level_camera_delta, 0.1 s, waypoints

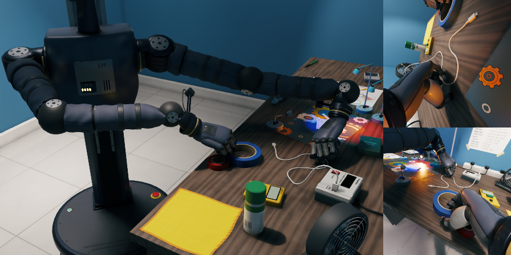R 97 629 1042, 34 86 37, 90 -19 -40, 11, tips 15 27 125, 15 64 126, 6 43 74, -10 40 66, -22 39 59. L 393 653 987, 19 92 -35, 88 0 47, 5, tips 18 -32 107, 18 -61 107, 6 -44 75, -10 -40 66, -22 -39 60. Camera 652, -1 47 88, 100 2 0

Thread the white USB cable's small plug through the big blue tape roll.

R500503500499500500492t500505500i501493499m500500500r500500500l500500500 L500503500500500500499t500500499i500500500m500500500r500500500l501500500
